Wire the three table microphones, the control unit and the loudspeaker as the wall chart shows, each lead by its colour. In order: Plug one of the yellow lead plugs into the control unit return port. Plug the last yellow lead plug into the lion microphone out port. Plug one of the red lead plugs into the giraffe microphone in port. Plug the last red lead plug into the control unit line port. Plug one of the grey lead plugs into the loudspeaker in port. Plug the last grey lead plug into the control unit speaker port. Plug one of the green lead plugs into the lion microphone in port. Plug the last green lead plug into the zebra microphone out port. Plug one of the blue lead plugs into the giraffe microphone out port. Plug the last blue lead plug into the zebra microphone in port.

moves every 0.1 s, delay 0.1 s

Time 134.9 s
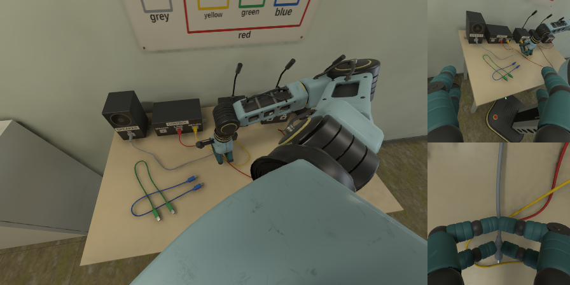C556 R509637333496600507468492594000t519495607i519505607m481510607r481490607e583557334 L401555231535549580593470478112t519566631i519434631m481434631r481566631e431548133 E455556

R503499501499500499500
hold
hold
hold
R501500499
hold
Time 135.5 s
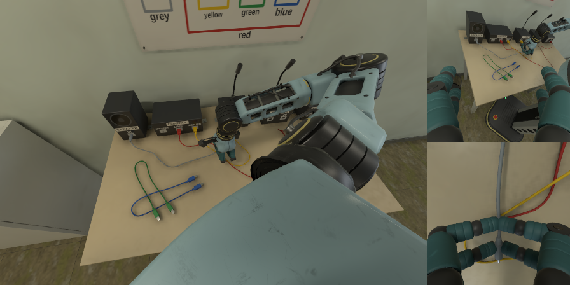C556 R509637333497600506468493594000t519495607i519505607m481510607r481490607e583556334 L401555231535549580593470478112t519566631i519434631m481434631r481566631e431548133 E455556

R497499499500498500500
R490496500500494500500
R480492501500488499500
R471488502500482499500
R465487502500479499500
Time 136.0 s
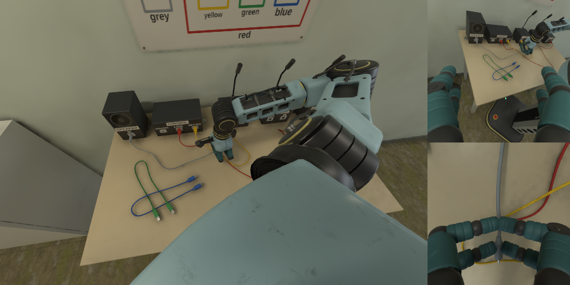C556 R505636333497600506460493591000t519495607i519505607m481510607r481490607e581560335 L401555231535549580593470478112t519566631i519434631m481434631r481566631e431548133 E455556

R462486502500477499500
R461485502500477498500
R461484501501476498500
R462485502501476499500
R462487502500476499500
